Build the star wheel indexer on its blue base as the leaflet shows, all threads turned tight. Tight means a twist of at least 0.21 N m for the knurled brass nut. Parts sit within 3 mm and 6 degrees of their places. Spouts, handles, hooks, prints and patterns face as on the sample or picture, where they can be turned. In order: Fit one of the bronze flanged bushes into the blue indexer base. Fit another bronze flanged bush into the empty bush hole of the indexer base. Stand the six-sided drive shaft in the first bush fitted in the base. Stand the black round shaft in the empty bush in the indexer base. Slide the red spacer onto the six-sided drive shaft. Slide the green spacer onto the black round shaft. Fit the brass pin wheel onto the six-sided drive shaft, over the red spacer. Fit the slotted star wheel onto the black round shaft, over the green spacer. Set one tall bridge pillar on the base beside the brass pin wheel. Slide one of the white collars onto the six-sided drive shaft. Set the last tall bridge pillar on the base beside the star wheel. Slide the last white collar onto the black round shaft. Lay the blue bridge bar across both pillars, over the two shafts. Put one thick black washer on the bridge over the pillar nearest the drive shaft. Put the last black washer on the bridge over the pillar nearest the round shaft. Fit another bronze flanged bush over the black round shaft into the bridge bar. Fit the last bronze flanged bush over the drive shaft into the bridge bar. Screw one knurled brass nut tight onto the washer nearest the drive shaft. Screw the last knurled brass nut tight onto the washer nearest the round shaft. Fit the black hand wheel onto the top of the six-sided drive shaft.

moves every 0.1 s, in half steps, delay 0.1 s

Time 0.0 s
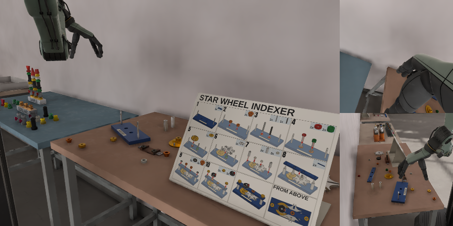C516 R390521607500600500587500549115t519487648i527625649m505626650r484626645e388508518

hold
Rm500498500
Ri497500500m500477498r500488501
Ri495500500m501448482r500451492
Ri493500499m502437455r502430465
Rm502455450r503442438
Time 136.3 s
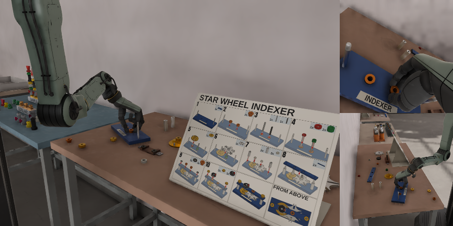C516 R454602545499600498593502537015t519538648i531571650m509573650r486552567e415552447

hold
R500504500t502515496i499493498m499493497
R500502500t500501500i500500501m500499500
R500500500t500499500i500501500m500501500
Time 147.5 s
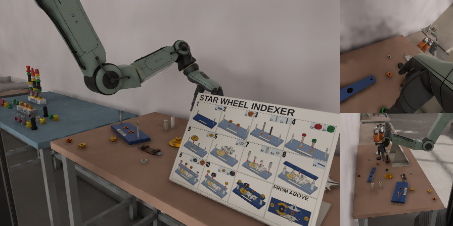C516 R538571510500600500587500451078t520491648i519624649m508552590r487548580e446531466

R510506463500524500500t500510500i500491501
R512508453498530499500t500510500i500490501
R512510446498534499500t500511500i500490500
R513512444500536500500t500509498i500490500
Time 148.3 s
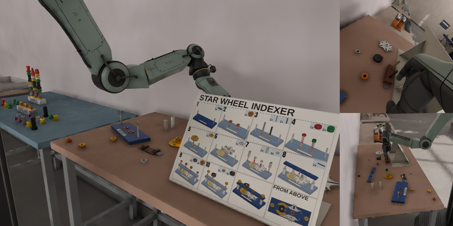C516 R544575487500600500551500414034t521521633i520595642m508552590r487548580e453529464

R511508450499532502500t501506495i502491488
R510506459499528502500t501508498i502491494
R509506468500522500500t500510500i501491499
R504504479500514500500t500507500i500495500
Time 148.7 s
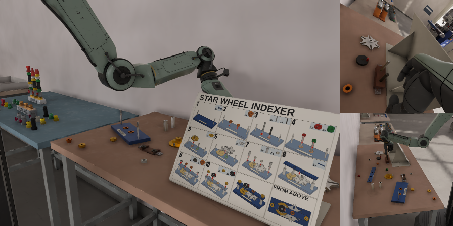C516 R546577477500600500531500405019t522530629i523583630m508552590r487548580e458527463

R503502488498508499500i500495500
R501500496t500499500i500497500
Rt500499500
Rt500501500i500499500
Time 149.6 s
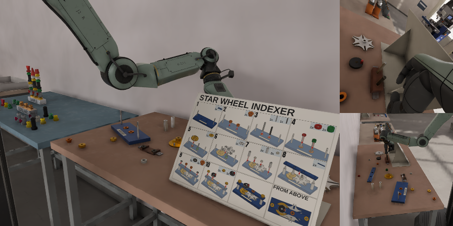C516 R548577475500600499526499403011t522534628i523577630m508552589r487549579e459526463

R544506459500518500500
R551504452500522500500
R554506447500522500500
R548508453500520500500
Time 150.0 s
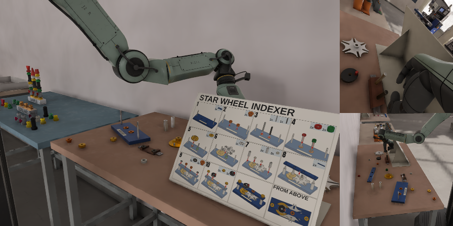C516 R557578465500600499512499401011t522535628i523578630m508552589r487548580e469521462

R537510465500516500500
R523510479501512498500
R511508490
R503504495498502499500
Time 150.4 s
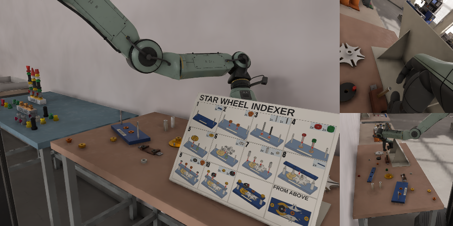C516 R565581458499600500501500400011t522535628i523578630m508552589r487548580e479513461

hold
R500500500
hold
R502502501
R504510501
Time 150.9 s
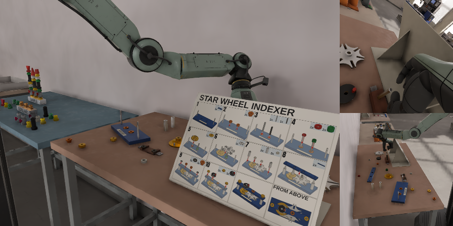C516 R565581458500600499501499400011t522535628i523578630m508552589r487548580e480512461

R510518499
R508530498
R504536501
R500532500
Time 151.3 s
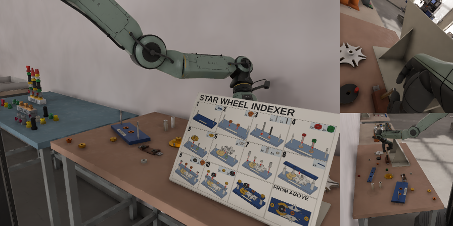C516 R566587458500600499501499400011t522535628i523578630m508552589r487548580e483509462

R500518500
R500508500
hold
hold
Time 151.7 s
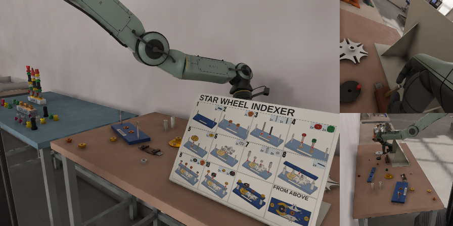C516 R567590458500600499501499400011t522535628i523578630m508552589r487548580e484508462

Rt500501500i500499500
Rt500504500i500496500
hold
Rt500503500i500495500
Rt500502500i500495500
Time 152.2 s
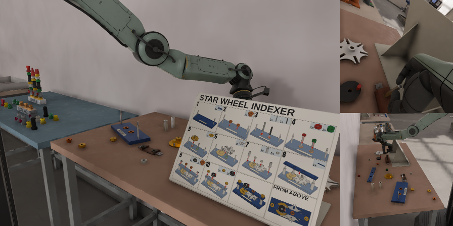C516 R567590458500600499501499400006t522538628i524575630m508552589r487548580e484508462

hold
Rt500502500i501495500
Rt500502500i501495500
Rt500503500i501495500
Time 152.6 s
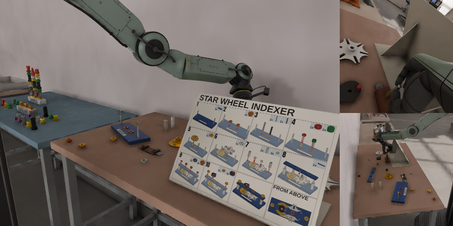C516 R567590458500600499501499400001t522540629i524569631m508552589r487548580e484508462

Rt500501500i499500500
Rt500502499i500498499m500500499r500500499
Rt501504497i501496497m500500496r500500496
Rt501506497i501493496
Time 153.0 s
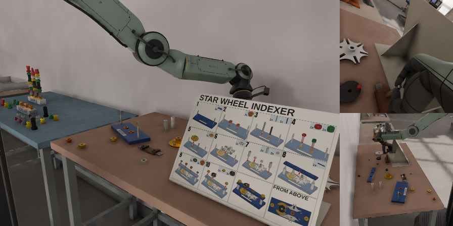C516 R567590458500600499501499400000t522541629i525568631m508552589r487548580e484508462

Rm500500496r500500496
Rt501507497i501493497m500500496r500500497
Rt501507498m500500496r500500497
Rm500500496r500500497
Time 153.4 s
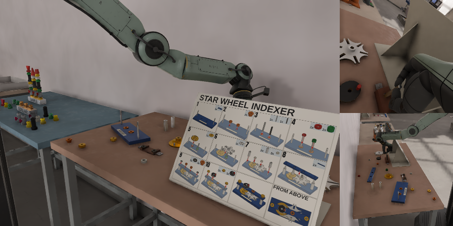C516 R567590458500600499501499400000t522542628i525566630m508553583r487549574e484508462

R499498502m500500496r500501497
R499490502
R498482499m500500497r500501497
R498476499
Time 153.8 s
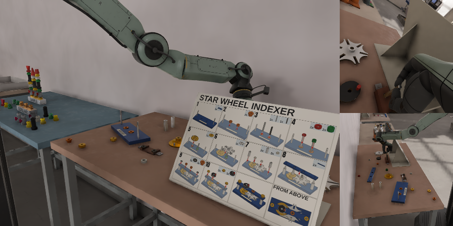C516 R566588458500600499501499400000t522542628i525567630m508553578r487550571e483509462

R500474500m500501498r500501497
R502472501
R499468502500496500500
R496456509500490500500m500501499r500501499
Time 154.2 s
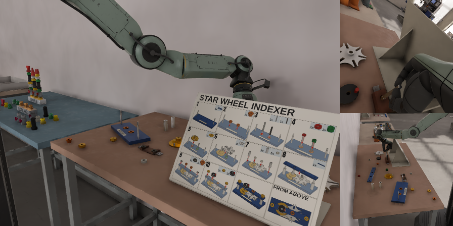C516 R567583458500600499501499400000t522542628i525567630m508554576r487551568e482510462

R494444520500486500500
R486438543500480500500
R476442566500476500500
R466454581499474502500
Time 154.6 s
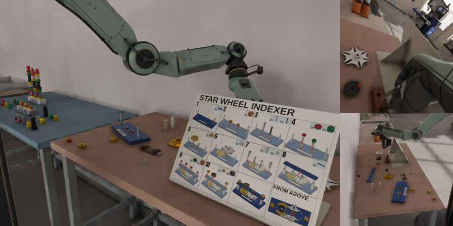C516 R563569467501600500516500401000t522542628i525567630m508554575r487551567e475516464

R459464588499472502500
R453476589500472500500
R449484589502474501500
R444490585502474501500
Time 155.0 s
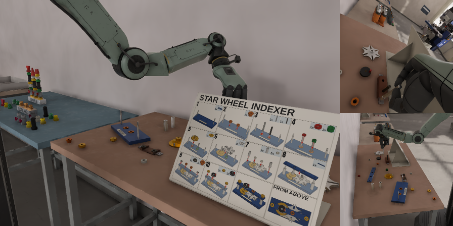C516 R555563484501600499534499406000t522542628i525567630m508554575r487551567e468519468

R440494585500474500500
R436498583499474502500
R433500580502472501500
R431502576502472501500
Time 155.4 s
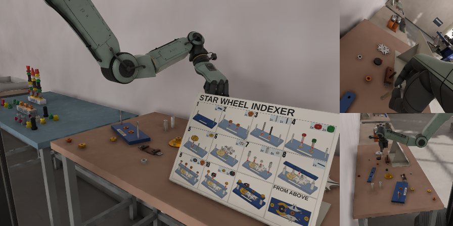C516 R541562503500600499553499415000t522542628i525567630m508554575r487551567e458523473

R428504573502474501500
R427506572502474501500
R423508569500472500500
R422508568500472500500
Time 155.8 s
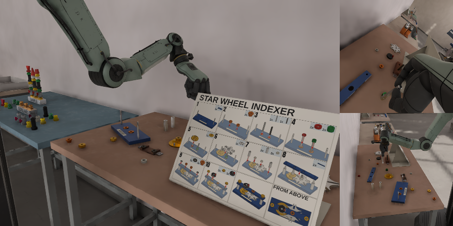C516 R525563519501600499569499428000t522542628i525567630m508554575r487551567e447527475

R419510564501474503500
R417510560501474503500
R415512557502472501500
R413512556502472501500
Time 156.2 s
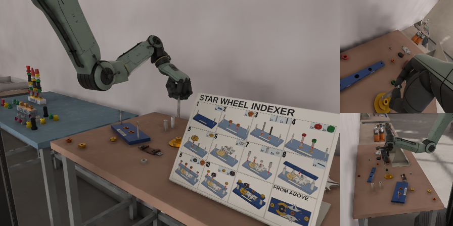C516 R507566533501600499583499444000t522542628i525567630m508554575r487551567e438530476

R411514552502474501500
R412512550502474501500
R409514548501472503500
R408516545501472503500
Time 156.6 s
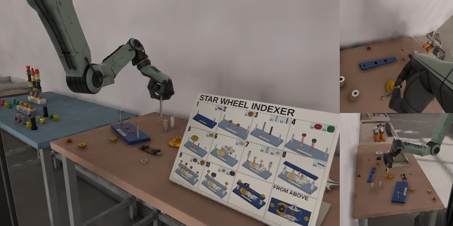C516 R487569545501600500593499462000t522542628i525567630m508554575r487551567e428532475

R408516542502474501500
R405516538500474500500
R406518534500474500500
R411518530501474503500
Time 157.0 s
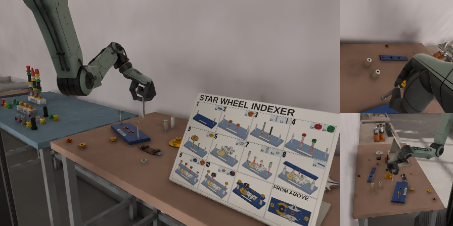C516 R464573555502600499599498484000t522542628i525567630m508554575r487551567e419534473

R419518526501476503500
R433518518502480501500
R449516512502486501500
R468514508501490503500
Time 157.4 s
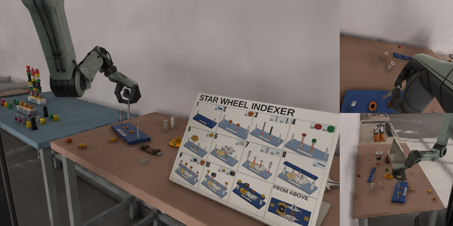C516 R448577559501600500600499500000t522542628i525567630m508554575r487551567e415535470

R482512505501494503500
hold
hold
hold
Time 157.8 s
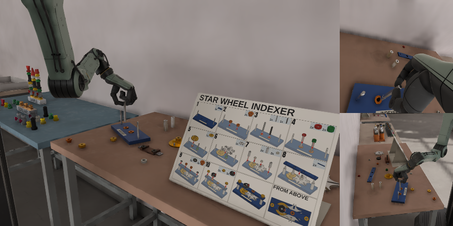C516 R446578560500600500600500502000t522542628i525567630m508554575r487551567e414535470

hold
R503512499
R504524501
R504530501
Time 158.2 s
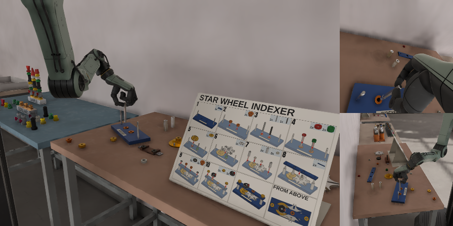C516 R446580560500600500600500502000t522542628i525567630m508554575r487551567e414535470

R503532499
R500526500
R498518499
R500508500
